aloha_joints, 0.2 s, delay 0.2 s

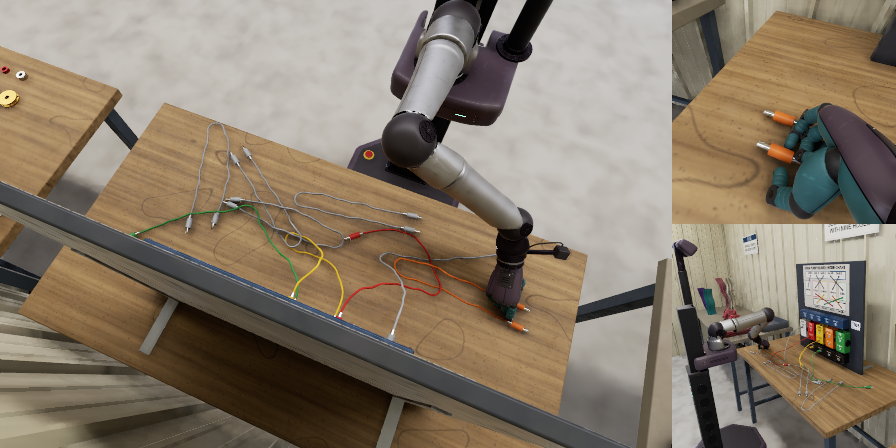R joints -1 83 54 98 35 -50 -33, 499 391 -3, 2 47 -88, 100 -5 0, 13, tips 17 27 106, 17 67 108, 6 43 74, -10 40 66, -21 39 60. Torso joints 701. Base. Camera 837 43 998, -34 -14 -93, -39 92 0
[-0.014, 1.440, 0.943, 1.717, 0.603, -0.869, -0.583, 0.13, 0.017, 0.027, 0.106, 0.017, 0.067, 0.108, 0.006, 0.043, 0.074, -0.010, 0.040, 0.066, -0.021, 0.039, 0.060, 0.701, 0.000, 0.000, 0.000]

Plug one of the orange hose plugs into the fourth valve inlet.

[-0.014, 1.442, 0.943, 1.716, 0.602, -0.868, -0.582, 0.05, 0.018, 0.032, 0.106, 0.018, 0.062, 0.108, 0.006, 0.043, 0.075, -0.010, 0.040, 0.066, -0.021, 0.039, 0.060, 0.701, 0.000, 0.000, 0.000]
